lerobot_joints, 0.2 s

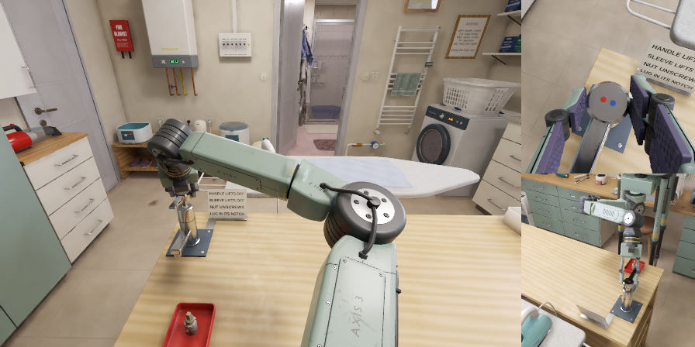R joints 30 107 -77 98 -101 75 51, 827 233 198, 58 22 -78, 36 -93 1, 44. Torso joints 607. Camera 248 2 547, 89 2 -45, 2 -100 0
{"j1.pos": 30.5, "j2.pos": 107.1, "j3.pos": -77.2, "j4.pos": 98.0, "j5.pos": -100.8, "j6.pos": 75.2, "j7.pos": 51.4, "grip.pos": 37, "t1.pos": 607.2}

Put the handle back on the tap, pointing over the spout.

{"j1.pos": 30.7, "j2.pos": 106.6, "j3.pos": -77.6, "j4.pos": 98.8, "j5.pos": -101.7, "j6.pos": 74.5, "j7.pos": 52.1, "grip.pos": 29, "t1.pos": 607.3}
